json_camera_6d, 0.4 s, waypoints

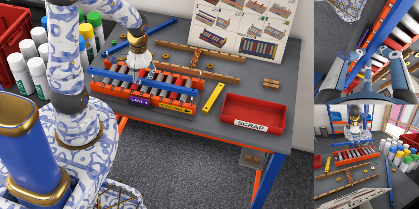R -63 -90 1342, 0 66 75, 30 -71 63, 25, tips 0 -9 146, 20 18 148, -20 18 148. Base. Camera 1077, -1 -66 -75
{"arm": {"position": [-0.063, -0.090, 1.342], "rotation": [-0.953, -0.228, 0.201, 0.304, -0.713, 0.632], "gripper": 0.025, "thumb": [0.000, -0.009, 0.146], "index": [0.020, 0.018, 0.148], "middle": [-0.020, 0.018, 0.148]}, "base": [0.000, 0.000, 0.000]}

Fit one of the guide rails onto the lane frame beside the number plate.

{"arm": {"position": [-0.065, -0.089, 1.346], "rotation": [-0.949, -0.235, 0.209, 0.314, -0.760, 0.570], "gripper": 0.022, "thumb": [0.000, 0.027, 0.115], "index": [0.006, -0.014, 0.135], "middle": [-0.006, -0.014, 0.135]}, "base": [0.000, 0.000, 0.000]}
